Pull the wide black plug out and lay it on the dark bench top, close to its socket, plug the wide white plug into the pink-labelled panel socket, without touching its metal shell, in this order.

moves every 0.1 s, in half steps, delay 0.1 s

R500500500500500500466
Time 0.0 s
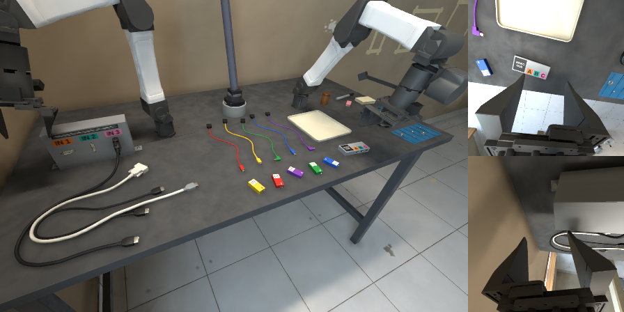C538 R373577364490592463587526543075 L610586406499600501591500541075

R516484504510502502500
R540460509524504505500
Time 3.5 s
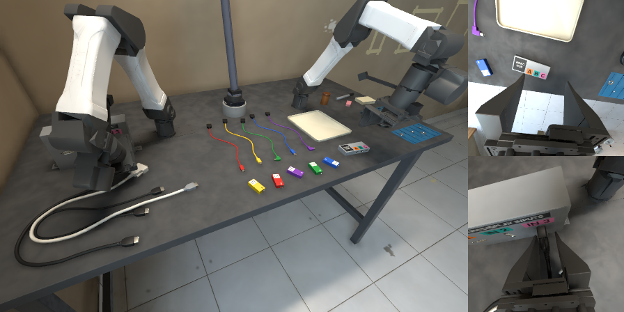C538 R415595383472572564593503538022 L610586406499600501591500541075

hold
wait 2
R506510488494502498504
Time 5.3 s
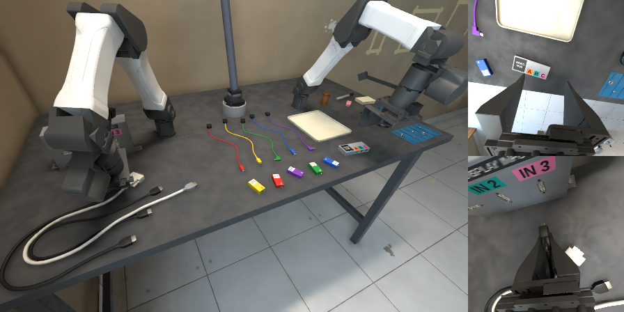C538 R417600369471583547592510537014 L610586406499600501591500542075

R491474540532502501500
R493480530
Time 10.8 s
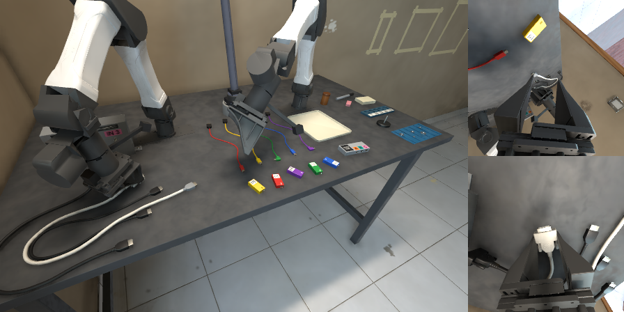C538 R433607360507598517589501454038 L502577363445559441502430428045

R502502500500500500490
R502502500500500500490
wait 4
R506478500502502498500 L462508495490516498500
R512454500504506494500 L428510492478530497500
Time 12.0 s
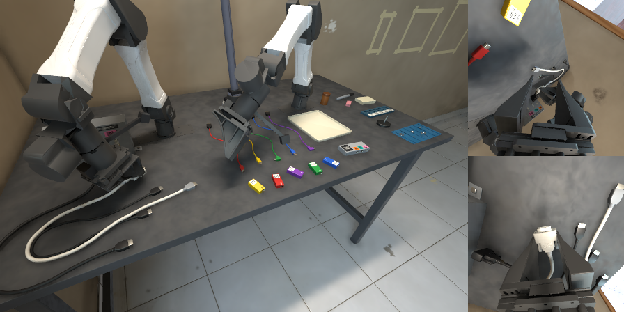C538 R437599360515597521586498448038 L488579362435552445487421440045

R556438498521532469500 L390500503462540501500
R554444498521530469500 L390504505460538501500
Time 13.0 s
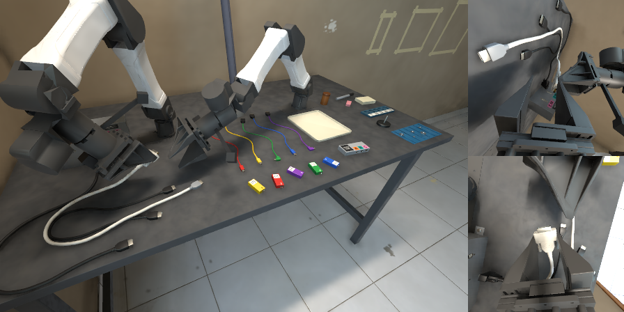C538 R448587360540588527571489430038 L456579363415531458472405486045

hold
L482488513492500504500
L469476525486498508500
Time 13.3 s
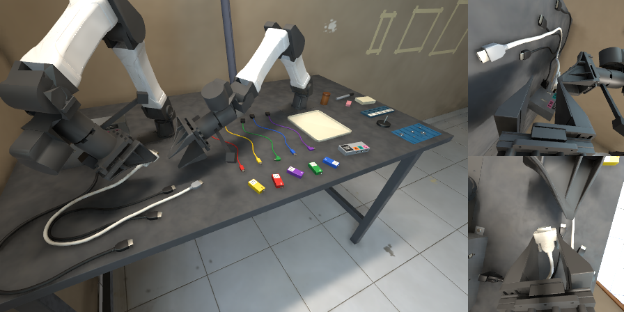C538 R448587360540588527571489430038 L456579363415531457473405486045

L461470535482496513500
L463470535482496513500
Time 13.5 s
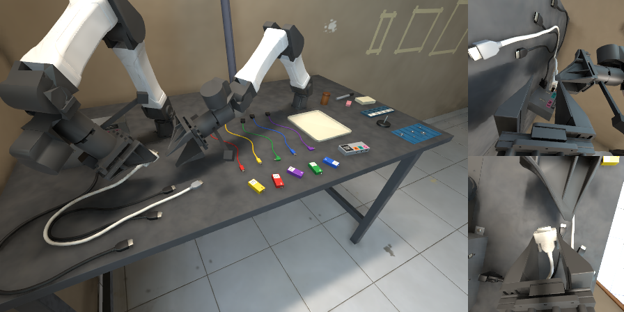C538 R448587360540588527571489430038 L454577364415527456475404489045

L475474525488496510500
L486478512492498508500
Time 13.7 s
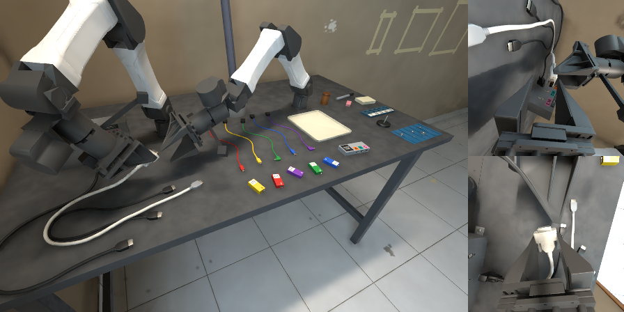C538 R448587360540588527571489430038 L451576368414523454478403494045

hold
hold
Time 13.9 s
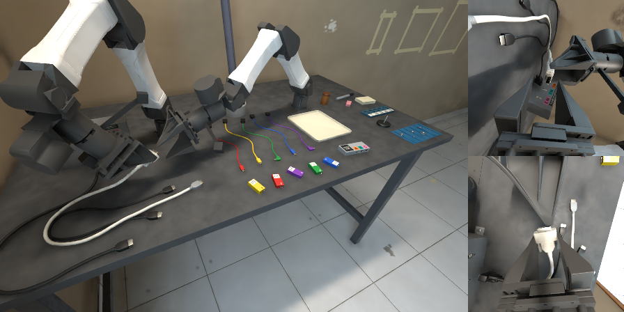C538 R448587360540588527571489430038 L449574369414519452480402496045

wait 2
L496494498502498502500
L490492494
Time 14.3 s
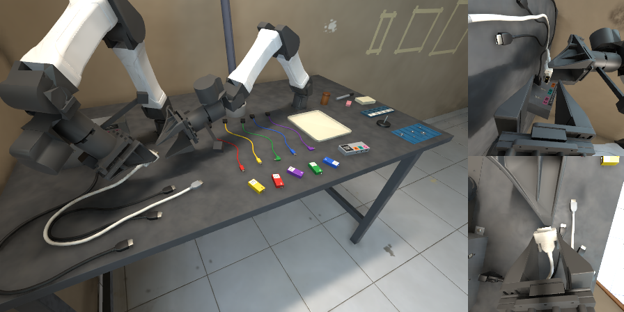C538 R448587360540588527571489430038 L449574369414519452481402497045

L480492491
L474496487500498502500
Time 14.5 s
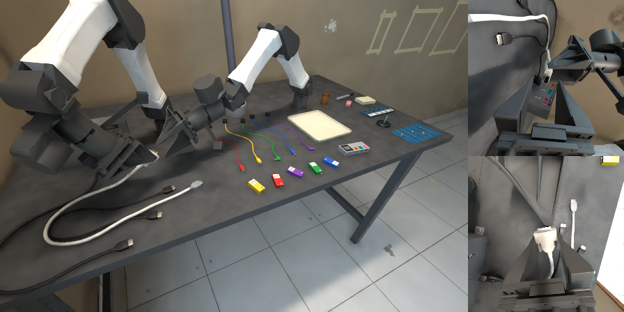C538 R448587360540588527571489430038 L449573369414519452481402496045

L472504485
L472510485
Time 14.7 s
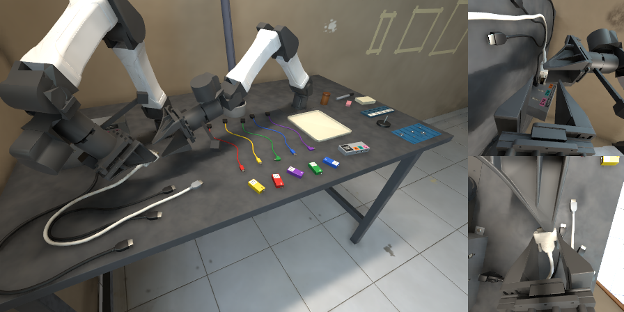C538 R448587360540588527571489430038 L447572367414518452482402496045

hold
hold
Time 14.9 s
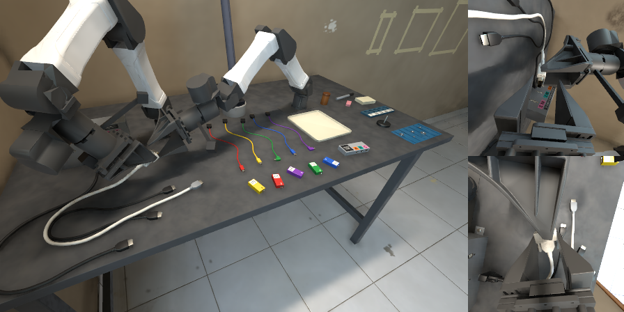C538 R448587360540588527571489430038 L444572366414517451482402496045

hold
L496506500
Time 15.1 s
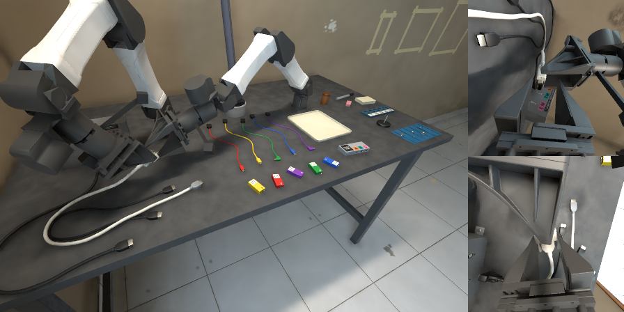C538 R448587360540588527571489430038 L443572366414517451482402496045

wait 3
L496518498
L494526498
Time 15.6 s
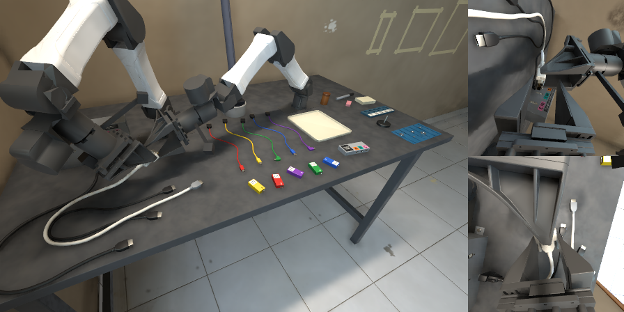C538 R448587360540588527571489430038 L443572366414517451482402496045

L492524500
hold
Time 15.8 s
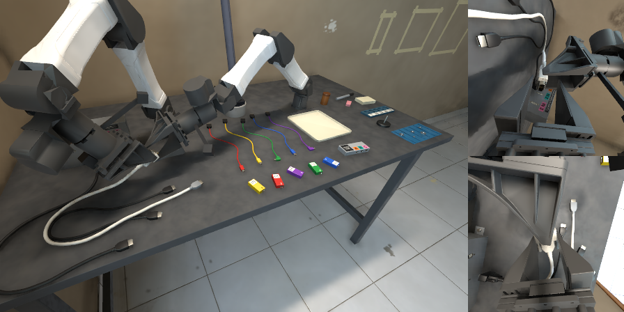C538 R448587360540588527571489430038 L443574365414518452482402496045

hold
hold
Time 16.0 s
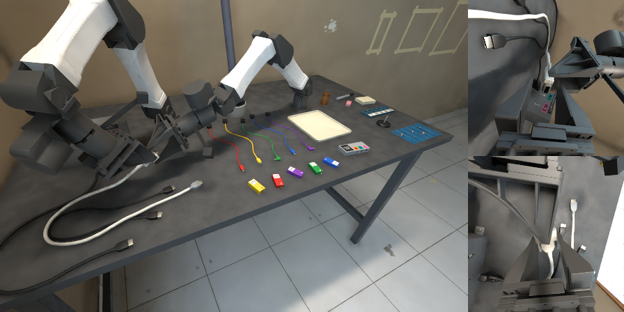C538 R448587360540588527571489430038 L443576365414519452481402495045

hold
L496500500500500502460
L496500500500500502460
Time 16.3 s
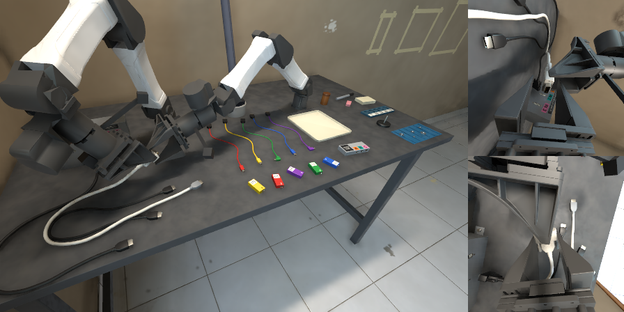C538 R448587360540588527571489430038 L443576365414519452481402495045

L496498500500500502468
hold
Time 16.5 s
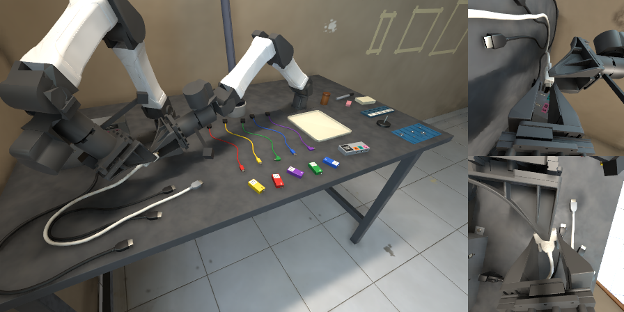C538 R448587360540588527571489430038 L443575365414517452482402496015

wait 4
R504494502502502498522
hold
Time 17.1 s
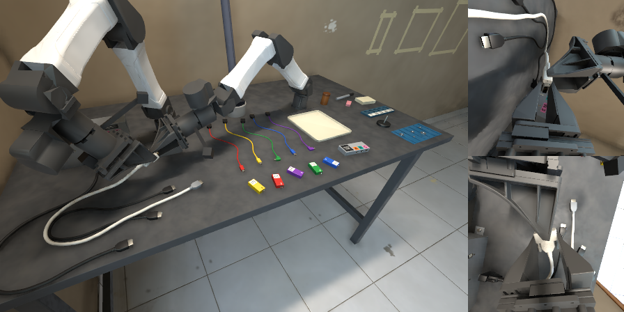C538 R448587360540588527571489430038 L443575365414517452482402496014

hold
hold
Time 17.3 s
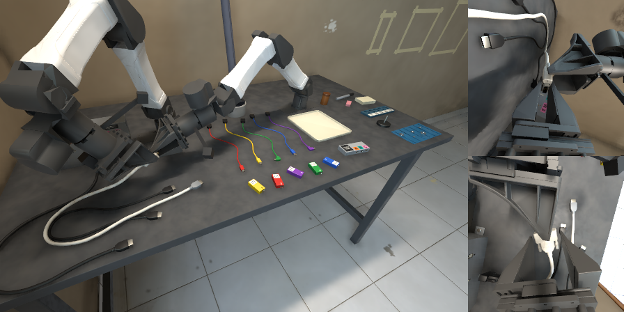C538 R448587360539588527571489431060 L443575365414517452482402496014

R502496500500508496500 L498504500516496508500
R498496498496520492500 L498502500545490525500
